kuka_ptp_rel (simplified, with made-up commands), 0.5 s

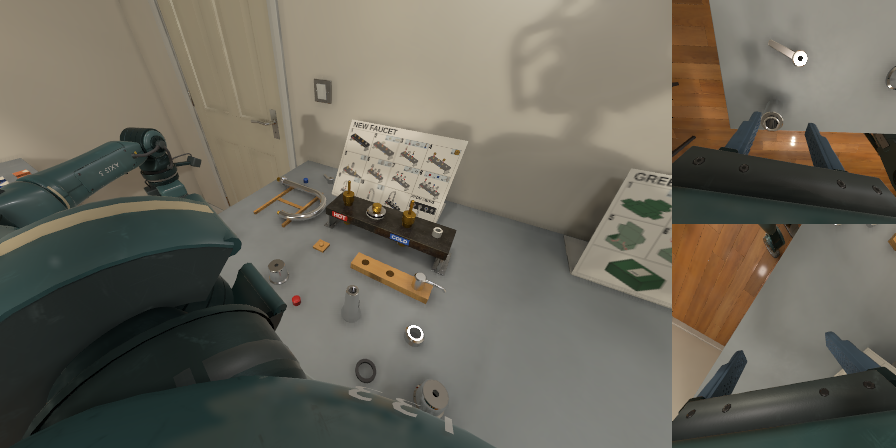R joints 138 55 -112 95 -62 106 -117, 417 -308 394, 0 1 -100, 42 91 1, 110. L joints 101 124 -97 85 -96 92 -34, 121 699 139, 1 0 -100, 7 -100 0, 62. Torso joints 456. Base. Head 47 40. Camera 87 62 534, 52 56 -64, 73 -68 0

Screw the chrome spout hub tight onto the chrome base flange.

R: PTP_REL {A1 0.09, A2 -0.03, A3 0.05, A4 -0.07, A5 0.06, A6 0.12, A7 0.00}
L: PTP_REL {A1 0.81, A2 1.74, A3 -3.86, A4 -3.18, A5 -0.26, A6 -3.73, A7 4.93}
SET_torso({t1 -0.9})
